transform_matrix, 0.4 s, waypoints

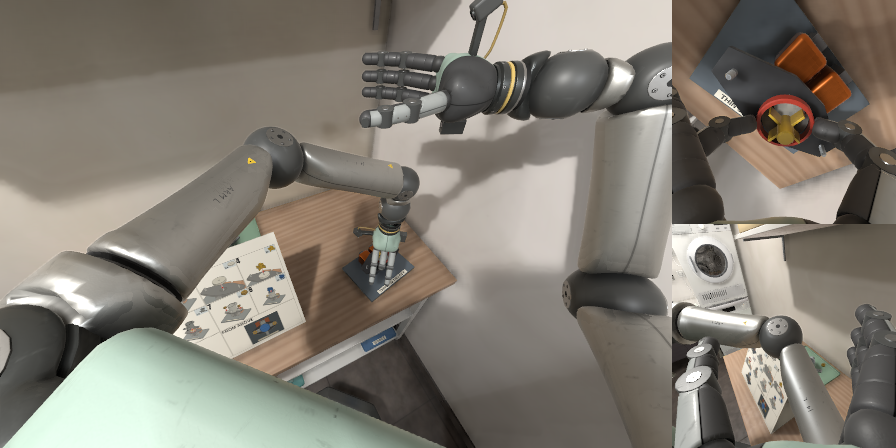R 474 86 603, -23 97 -7, 97 23 -2, 126, tips 0 -75 145, 23 74 147, 0 74 147, -23 74 147. L 578 20 81, 0 0 -100, 99 13 0, 48, tips 0 35 130, 23 -97 134, 0 -31 130, -23 -91 138. Base. Camera 130 24 734, 62 21 -76, 32 -95 0
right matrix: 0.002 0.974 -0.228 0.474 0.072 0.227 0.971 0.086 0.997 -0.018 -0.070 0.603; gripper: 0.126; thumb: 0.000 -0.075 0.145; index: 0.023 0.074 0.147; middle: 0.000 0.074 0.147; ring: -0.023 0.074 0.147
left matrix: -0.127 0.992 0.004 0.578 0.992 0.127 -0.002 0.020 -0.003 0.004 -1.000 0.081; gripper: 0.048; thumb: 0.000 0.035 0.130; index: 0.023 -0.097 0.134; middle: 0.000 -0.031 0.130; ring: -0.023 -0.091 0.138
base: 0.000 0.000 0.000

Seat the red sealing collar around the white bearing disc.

left matrix: -0.126 0.992 0.004 0.577 0.992 0.126 -0.002 0.020 -0.002 0.004 -1.000 0.072; gripper: 0.033; thumb: 0.000 0.032 0.130; index: 0.023 -0.097 0.135; middle: 0.000 -0.028 0.129
